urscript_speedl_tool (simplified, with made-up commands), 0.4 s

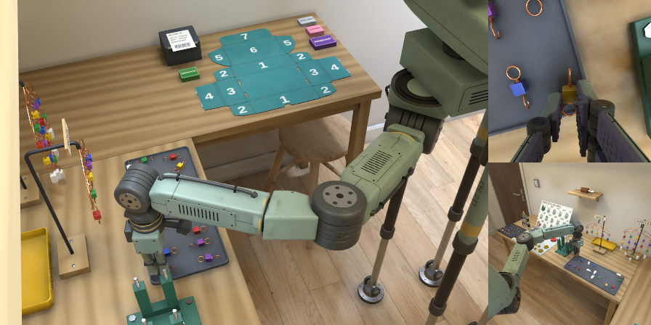R -226 936 633, 0 100 0, 2 0 -100, 13. Base. Camera 983, -3 71 71, 100 4 0

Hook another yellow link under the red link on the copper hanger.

speedl(in_tool([-0.017, -0.002, -0.054, 0.00, -0.01, 0.71]), a=5)
rq_move(236)
set_base([0.000, 0.000, 0.000])
